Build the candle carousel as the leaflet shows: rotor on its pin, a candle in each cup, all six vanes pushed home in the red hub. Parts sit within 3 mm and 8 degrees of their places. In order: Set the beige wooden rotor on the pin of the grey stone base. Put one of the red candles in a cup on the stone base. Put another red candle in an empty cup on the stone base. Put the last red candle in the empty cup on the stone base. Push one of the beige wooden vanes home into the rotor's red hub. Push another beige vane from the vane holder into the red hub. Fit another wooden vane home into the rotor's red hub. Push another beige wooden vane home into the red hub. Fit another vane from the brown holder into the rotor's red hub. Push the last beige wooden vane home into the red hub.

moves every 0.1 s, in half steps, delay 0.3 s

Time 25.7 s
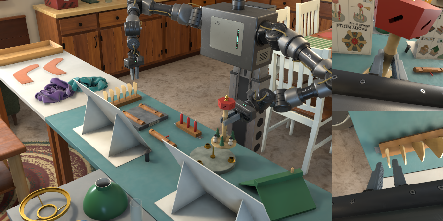C528 R461701725500600500423500437020e462606779 L561684564414526455454500589017e678643572

L486520503
L494524502
L500532500
L500540500
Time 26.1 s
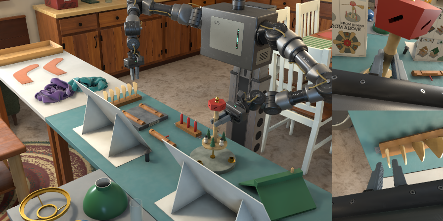C528 R461701725500600500423500437020e462606779 L553686565414526455454500589017e669649570

L501550502
L500554500
L500550500
L500540500
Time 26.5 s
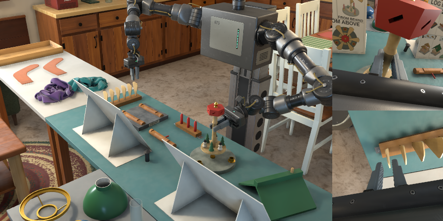C528 R461701725500600500423500437020e462606779 L553692565414526456454500589017e667652571

L503522501
L503510501
hold
hold
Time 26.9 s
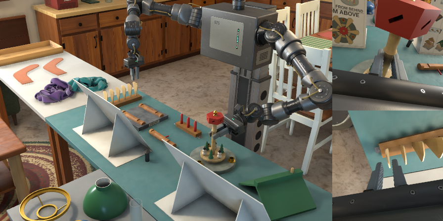C528 R461701725500600500423500437020e462606779 L553701565414526456454500589017e665658572

L500500500500500500523
hold
hold
hold
hold
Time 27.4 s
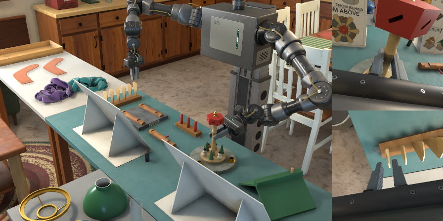C528 R461701725500600500423500437020e462606779 L553702565414526455454500589019e665659573

hold
L509498505
L522494512
L545486525500500500488
L568478539500502500500
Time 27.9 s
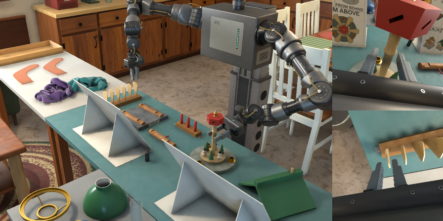C528 R461701725500600500423500437020e462606779 L553702565414526455454500589040e665659573

L575474558503510501500
L565470575507524501500
L543470584512534504500
L524470585514540503500
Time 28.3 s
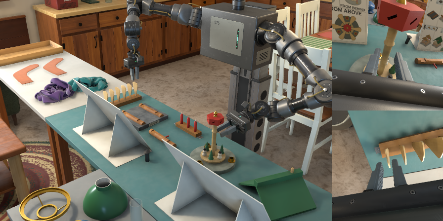C528 R461702725500600500423500437020e462606779 L562699571414526456455500589028e671657574

L511474584515542505500
L502474579515542505500
L493476572514542503500
L484478567513542501500
